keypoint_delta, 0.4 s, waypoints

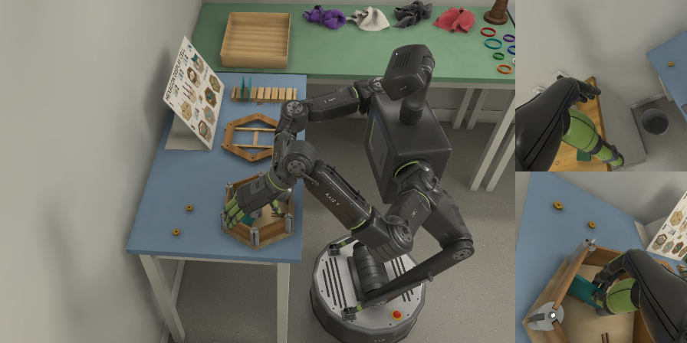R -68 1278 954, -3 100 4, -81 -4 58, 2, tips 15 39 124, 24 55 126, 6 56 125, -10 43 56, -21 41 52. L -37 920 685, 1 100 0, 100 -1 9, 96, tips 15 12 123, 21 -106 124, 4 -106 125, -13 -107 122, -28 -104 102. Base. Camera 2207, -2 75 67, 100 3 0

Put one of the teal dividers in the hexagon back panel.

R500500500511500493489499508t500492500i500508500m500508500r500499502l500499502 L500500500 B500500500
